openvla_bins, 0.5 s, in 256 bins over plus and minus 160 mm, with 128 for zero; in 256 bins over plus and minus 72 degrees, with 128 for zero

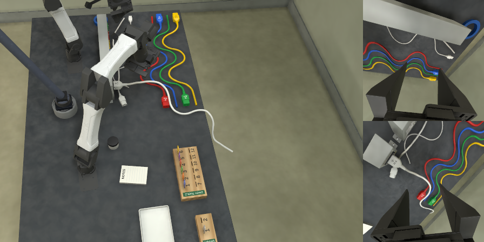R -193 -246 1559, 3 31 95, 47 -84 26, 74. L -304 -485 1702, 16 44 89, -22 -86 46, 75. Camera 1379, 8 -55 -83

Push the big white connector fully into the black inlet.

done
